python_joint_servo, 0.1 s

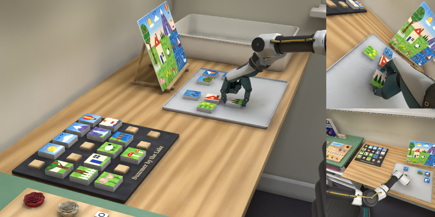R joints 1 60 58 80 -41 -28, 359 -685 20, 0 0 -100, 99 -16 0, 28, tips 15 17 124, 15 76 125, 7 43 71, -10 40 63, -21 40 57. Torso joints 399. Base. Camera 297 859 686, 17 -89 -42, -98 -20 3
arm.servo_j([0.017, 1.048, 1.018, 1.403, -0.713, -0.496])
arm.gripper.move(0.028)
arm.move_thumb(0.015, 0.017, 0.124)
arm.move_index(0.015, 0.076, 0.125)
arm.move_middle(0.007, 0.043, 0.071)
arm.move_ring(-0.010, 0.040, 0.063)
arm.move_little(-0.021, 0.040, 0.057)
torso.move(0.399)
base.move(0.000, 0.000, 0.000)

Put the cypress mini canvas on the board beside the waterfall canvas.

arm.servo_j([-0.014, 1.073, 1.053, 1.413, -0.706, -0.464])
arm.gripper.move(0.013)
arm.move_thumb(0.016, 0.030, 0.122)
arm.move_index(0.016, 0.063, 0.123)
arm.move_middle(0.007, 0.043, 0.068)
arm.move_ring(-0.010, 0.040, 0.061)
arm.move_little(-0.020, 0.040, 0.055)
